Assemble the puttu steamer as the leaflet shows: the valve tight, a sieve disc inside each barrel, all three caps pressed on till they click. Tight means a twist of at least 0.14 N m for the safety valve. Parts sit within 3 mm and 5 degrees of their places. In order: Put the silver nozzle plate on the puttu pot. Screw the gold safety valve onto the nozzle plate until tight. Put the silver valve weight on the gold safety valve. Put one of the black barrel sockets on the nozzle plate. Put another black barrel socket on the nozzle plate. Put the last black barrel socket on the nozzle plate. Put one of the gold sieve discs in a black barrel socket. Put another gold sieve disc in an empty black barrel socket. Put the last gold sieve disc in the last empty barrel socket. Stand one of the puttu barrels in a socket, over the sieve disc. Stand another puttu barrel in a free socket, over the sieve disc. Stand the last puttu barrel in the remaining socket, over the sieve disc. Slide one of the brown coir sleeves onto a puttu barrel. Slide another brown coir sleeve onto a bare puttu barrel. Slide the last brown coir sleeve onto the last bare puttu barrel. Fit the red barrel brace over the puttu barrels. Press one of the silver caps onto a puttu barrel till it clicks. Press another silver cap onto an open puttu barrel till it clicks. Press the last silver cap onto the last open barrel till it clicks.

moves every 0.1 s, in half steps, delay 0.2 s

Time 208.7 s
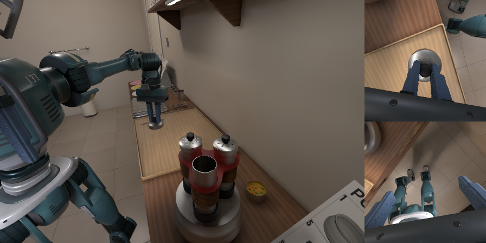C528 R444535278500600500469500405110e391499229 L468578396496599487404500526019e438533470

L543442414e577468422
L545446413e568466417
L546450411
L546454409
L547458406
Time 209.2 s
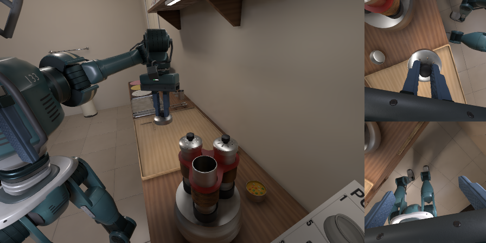C528 R444535278500600500469500405110e391499229 L480562373496599486404499526019e460523450

L548464405
L548470405
L550476403
L551480400e515478393
L553488399e507478387
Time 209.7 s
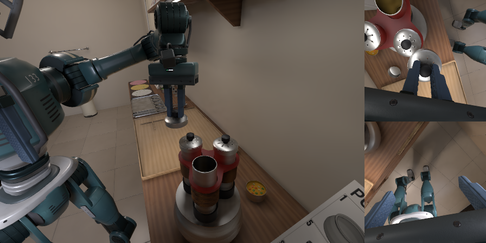C528 R444535278500600500469500405110e391499229 L493551349495599487404499527019e473516424

L551496402e501488383
L543512423
L525532455
L511534485
hold
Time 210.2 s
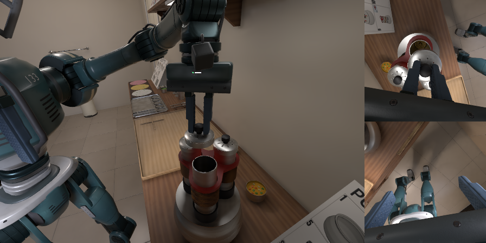C528 R444535278500600500469500405110e391499229 L506549323495599487404499527019e475513394

hold
L500502500
L500502500
hold
L501502502
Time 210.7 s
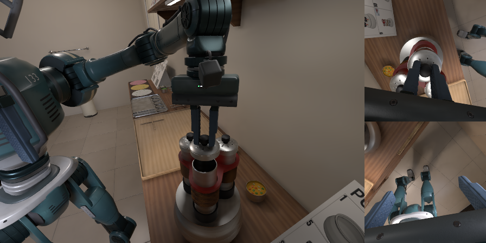C528 R444535278500600500469500405110e391499229 L508553321496599486404500526019e475515393

L498514501
L497528499
L499538498
L499540498
L500536500
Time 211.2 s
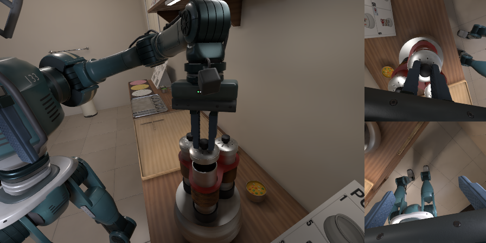C528 R444535278500600500469500405110e391499229 L507556321496599486404500526019e476517394

L500528500
L500524500
L500522500
L500528500
L500534500
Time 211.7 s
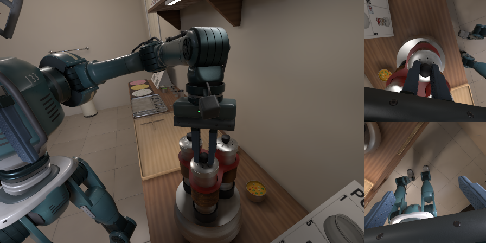C528 R444534278500600500469500405110e391499229 L507564321496599486404500526019e476521395

L500534500
hold
hold
L500516500
L500502500e499492496
L500496500
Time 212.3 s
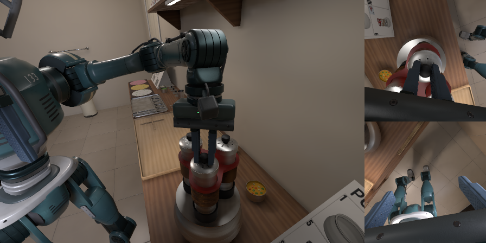C528 R444534278500600500469500405110e391499229 L507565321497599485403501526019e477522395

L500492500
hold
hold
hold
L500502500
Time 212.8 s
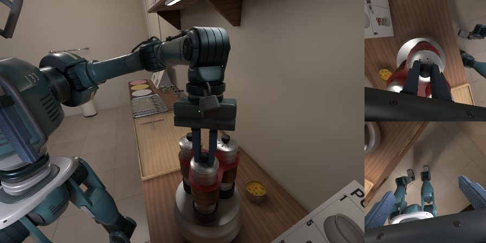C528 R444534278500600500469500405110e391499229 L508564321496599486404500526019e476520395

L499506498500500500511
hold
L498502501
hold
hold
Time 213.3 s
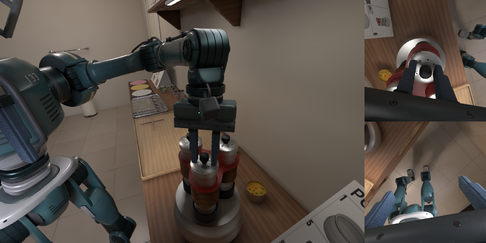C528 R444534278500600500469500405110e391499229 L508565321496599486404500526030e476521394

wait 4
L501504502
hold
hold
hold
L500482500
L495462504
L470452523
L442458544
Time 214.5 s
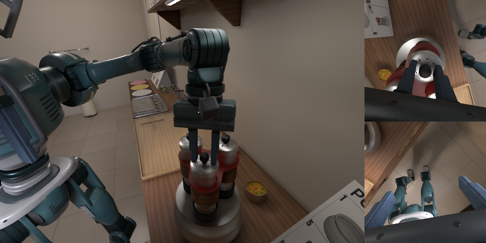C528 R444535278500600500469500405110e391499229 L507564321496599486403500526030e476520395

L423468561e496480581
L415478568e492484587
L411484570e488490584
L413486567e485494577
L413484567e481492572
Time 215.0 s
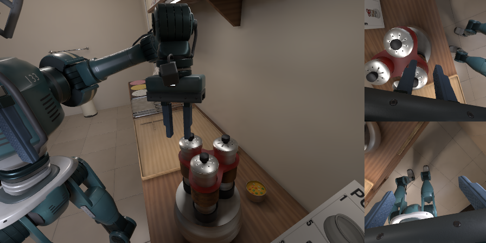C528 R444535278500600500469500405110e391499229 L492554333497599486404501526030e475515411

L411484568e476490570
L411484570
L414486566
L431488553
L452492536
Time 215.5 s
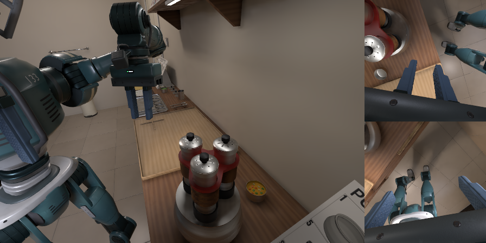C528 R444535278500600500469500405110e391499229 L468550350497599486404501526030e469513430

L475496519
hold
hold
hold
L500500500
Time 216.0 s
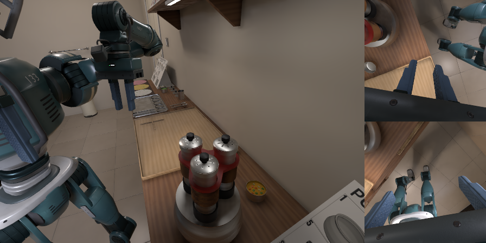C528 R444535278500600500469500405110e391499229 L457548358496599486404500526030e466513438

hold
L500498500
hold
hold
hold
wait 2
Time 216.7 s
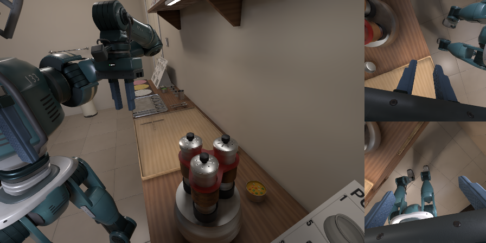C528 R444535278500600500469500405110e391499229 L457548358496599486404500526030e466513438

hold
hold
hold
hold
hold
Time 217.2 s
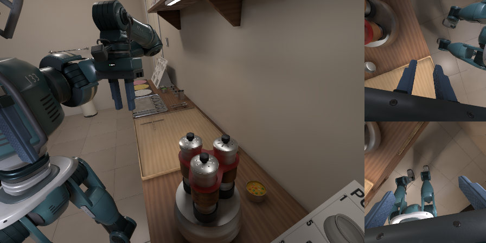C528 R444535278500600500469500405110e391499229 L457548358496599486404500526030e466513438

done
